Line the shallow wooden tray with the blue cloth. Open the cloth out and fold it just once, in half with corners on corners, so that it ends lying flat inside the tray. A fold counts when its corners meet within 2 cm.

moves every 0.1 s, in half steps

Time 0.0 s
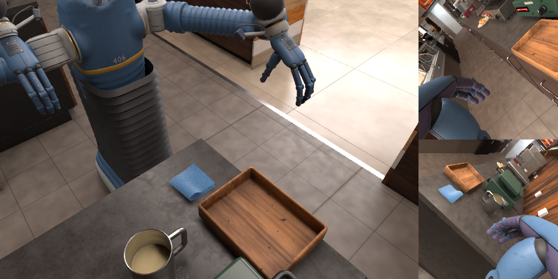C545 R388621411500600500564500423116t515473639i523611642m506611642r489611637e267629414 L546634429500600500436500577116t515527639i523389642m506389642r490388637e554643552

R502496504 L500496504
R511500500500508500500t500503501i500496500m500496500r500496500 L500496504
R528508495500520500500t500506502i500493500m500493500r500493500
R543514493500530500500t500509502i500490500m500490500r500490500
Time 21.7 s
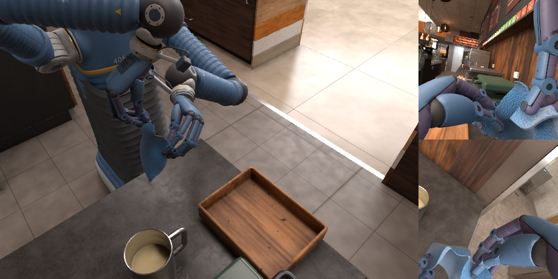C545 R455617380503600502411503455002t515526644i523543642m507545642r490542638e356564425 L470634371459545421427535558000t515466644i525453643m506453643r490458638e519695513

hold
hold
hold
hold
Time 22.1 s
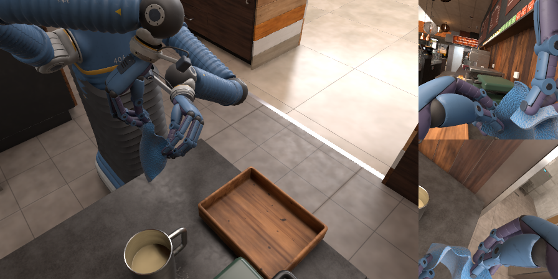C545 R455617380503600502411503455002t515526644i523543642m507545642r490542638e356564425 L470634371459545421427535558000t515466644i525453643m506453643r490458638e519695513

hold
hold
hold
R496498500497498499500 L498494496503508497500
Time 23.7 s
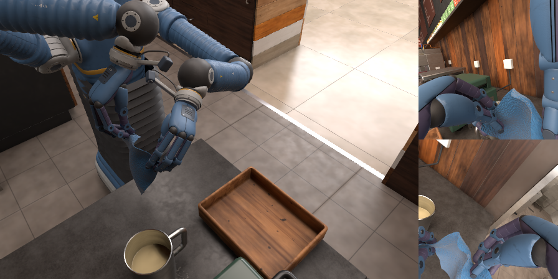C545 R447622375508599489421500439002t515526644i523543642m507545642r490542638e341564422 L464632360447571454472537589000t515466644i525453643m506453643r490458638e522667506

R485502495494492496500e483504496 L489490485504520483500
R485502495494492496500 L489492485502522484500
R487502499494492496500 L489492485500522485500
R488504497493492499500 L489492485499520483500
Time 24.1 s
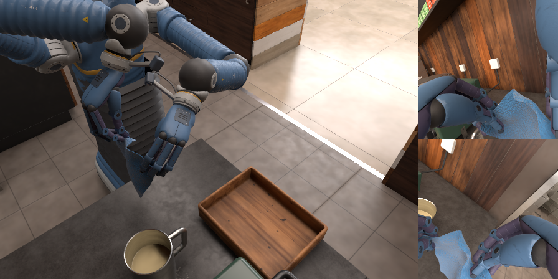C545 R444623373511598486424499435002t515526644i523543642m507545642r490542638e335565422 L462632357450578463491538592000t515466644i525453643m506453643r490458638e518661502

R487504495493492499500 L487492484499520483500
R485506495494492496500 L487492486499520483500
R486506497494490496500 L487492486497520484500
R486508497494490496500 L486494488497520484500e468476475
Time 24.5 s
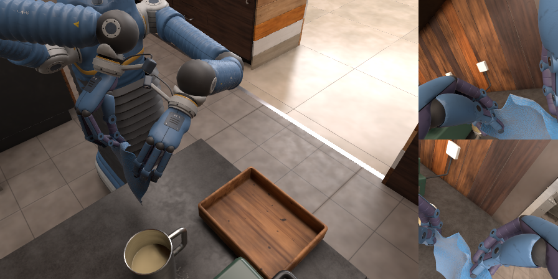C545 R441625371515597482429498430002t515526644i523543642m507545642r490542638e330566421 L459632353455584470510539592000t515465644i525453643m506453643r490458638e512656496

R486508497494492496500e476528480 L485494489497520484500e472466479
R485510495494492496500e476538473 L485492489496520484500e475458482
R485510495494492496500e476538473 L486494488494520485500e476458484
R487510495494492496500 L486492488494520485500e473458483
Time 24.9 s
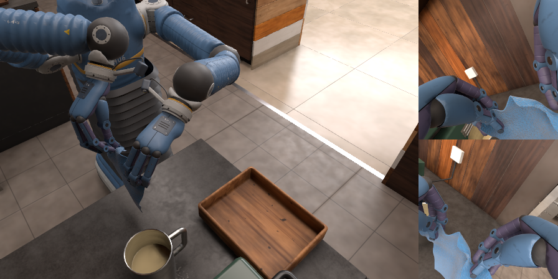C545 R438628369518596479433497426002t515526644i523543642m507545642r490542638e323572418 L456632350460588473528539588000t515465644i525453643m506453643r490458638e508647493

R488508497494490496500 L485492489494522485500e469458483
R486510497495490498500e476528484 L485494491492522486500e468464481
R485510495494492496500e474536480 L487492490492520486500e464468483
R485512495496492495500e473540477 L487494490492520486500e464470481
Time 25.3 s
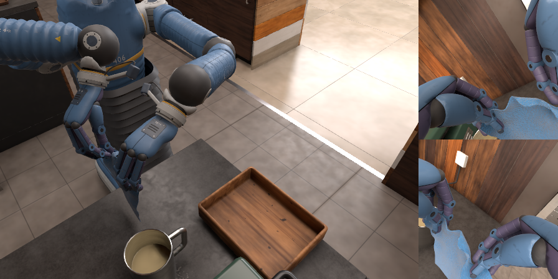C545 R435631368522595477438495422002t515526644i523543642m507545642r490542638e316577415 L453631347466590475546540580000t515465644i525453643m506453643r490458638e503638491

R485510495496492495500e472540479 L485494489490520487500e462472481
R485508495494492496500e472534486 L485492491488520488500e462472481
R485510495494490496500 L485494491488520488500e459476480
R486508497494490496500e473532488 L488494492488520488500e456478479
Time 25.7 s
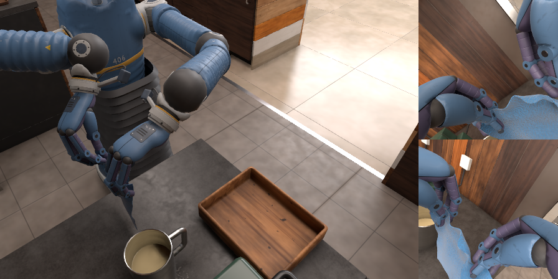C545 R433634366526593475443494418002t515526644i523543642m507545642r490542638e310583413 L450631344470591473559540570000t515465644i525453643m506453643r490458638e497632488

R486510497496492495500e473540483 L489492494489520489500e455478480
R492520501498490494500e477552477 L492504497489520489500e464486481
R502528506498490496500 L504516505491520489500e476492489
R525540522504490498500 L527536523498514490500e510500504
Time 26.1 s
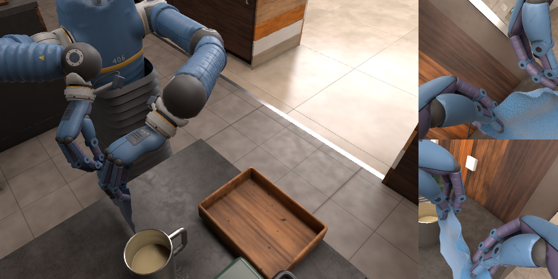C545 R432639366531592476449495414002t515526644i523543642m507544642r490542638e304591410 L450634343474592470573539556000t516465644i525453643m506453643r490458638e493628487

R544550538509490501500 L548554542508508492500e536512519
R558554549512488502500 L564560553510504493500e551522522
R561550552514490503500 L565556555510504493500e550526526
R565540555517490504500 L565546557510504493500e549526529
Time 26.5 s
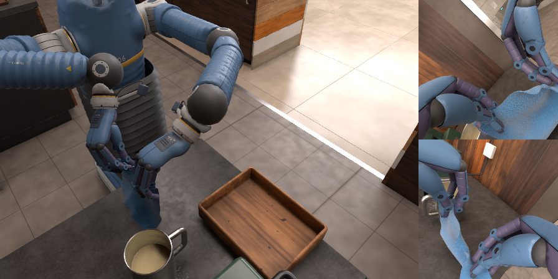C545 R444651376531594487456502410002t515526644i523544642m507544642r490542638e313592407 L463647354477595477577532556000t516465644i525453643m506453643r490458638e506632494

R567526556515490505500 L567530561510504493500e548516532
R569528560515488505500 L569534564510502493500e550520535
R573530560516488506500 L572536563508502494500e549522538
R574524557516488506500 L571532559508504494500e542518537
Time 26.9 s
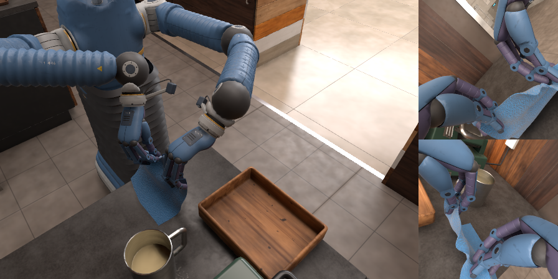C545 R459658389527596500463511408002t515526644i523543642m507544642r490542638e328590405 L478654367482597483579524556000t516465644i525453643m506453643r490458638e519634504

R571530559514488507500 L568536558508504494500e537520532
R567532556513488505500 L562540554511502495500e533524527
R569526555513488505500 L561534552509502496500e531520528
R567528556513488505500 L559536553508502494500e531520526
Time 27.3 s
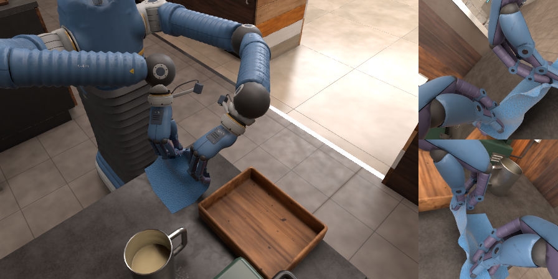C545 R473665401522597512470518406002t515526644i523544642m507544642r490542638e345591405 L492664378485598490581518556000t515465644i525453643m506453643r490458638e529638513

R567524554512488503500 L559532551508502494500e527516528
R555534548511490506500 L552538545508502494500e520520522
R543536534509492505500 L541538535506502493500e514518513
R518540516506494504500 L523536523504500494500e508516508
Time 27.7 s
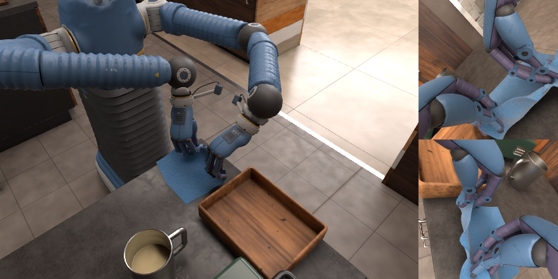C545 R484673410517596520476524406003t515526644i524544642m507544642r490542638e358593405 L502672387489599495582512555000t515465644i525453643m506453643r490458638e535640520

R496538500 L509536511504500494500
R482526488 L500524504
R477518486 L499520503
R485508491
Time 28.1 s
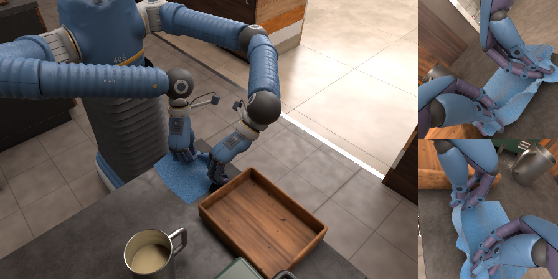C545 R481679408517596521477525406003t515526644i524544642m507544642r490542638e357597403 L503677388491600496583509556000t516465643i525452644m506452643r490458638e536642521

L502504504
hold
hold
R501496502498500501500
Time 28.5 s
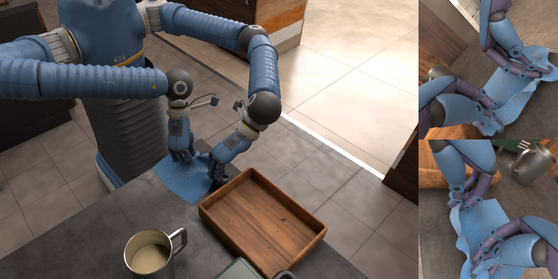C545 R481679407517596521476525406002t515526644i524544642m507544642r490542638e356598403 L503677388491600497583509556000t516465643i525452644m506452643r490458638e536643521

hold
R499496503
hold
hold
hold
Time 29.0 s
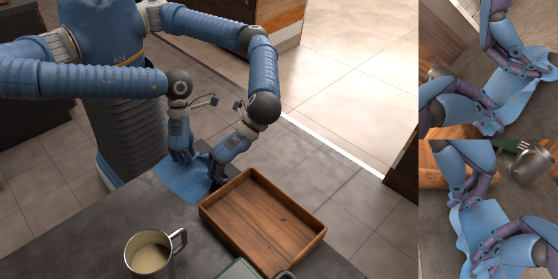C545 R481679407516596521476524406002t515526644i524544642m507544642r490542638e357597403 L503677388491600497583509556000t516465643i525452644m506452643r490458638e536643521

R503498507494500502500t500505500i499500500m499501500r499504500 L505502507501500497500t500491500i497506497m499502498r499496501
R505498513486500504500t500492500i501516501m500515501r499518502 L511502511501498497500t499509501i499490499m500487500r499482502
R505498517484500504500t500480499i500524501m500529501r500531501 L513502514502498499500t499527500i499479499m500479499r500469501
R505498517484500504500t500476498i501530500m500532500r501532500 L513502514504498498500t500532499i501471499m500475499r501468499
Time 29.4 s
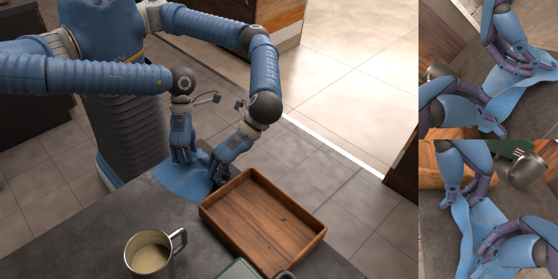C545 R481679409514598512476516404033t515514644i524562642m506562641r489564639e360595404 L505679389492600498582507556030t515481644i524437643m506436642r489434639e537643522

R504500516484500504500i499526500m499527500r501523498 L512496512t500524499i499477500r501480498
R504504514484500504500i498520499m499521500r501515498 L512494512502500499500m500488500r500491499
R504504514490500502500i498514499m499515500r500506499 L512496512503500501500
R503504512r500501500 L511498511504500500500
